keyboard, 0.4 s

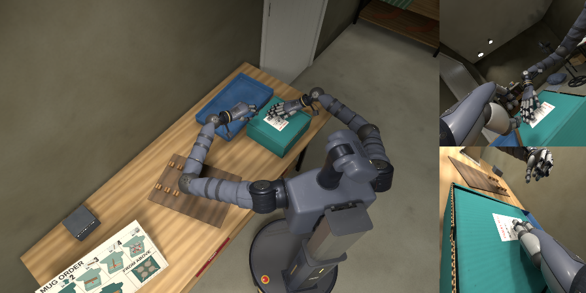R 282 1378 1057, -20 98 0, -98 -20 -6, 30, tips 56 104 74, 27 143 96, 4 155 100, -17 145 98, -40 123 85. L 94 1222 968, 59 74 32, -66 67 -35, 21, tips 15 -29 124, 24 -65 126, 6 -64 125, -10 -41 65, -21 -39 59. Base. Camera 1451, -5 84 54, 100 6 0

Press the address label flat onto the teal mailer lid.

R> d10 r40 w2 x8 index 1 2 -1 middle 0 -1 0 ring -1 0 -1 B 0 0 0.1
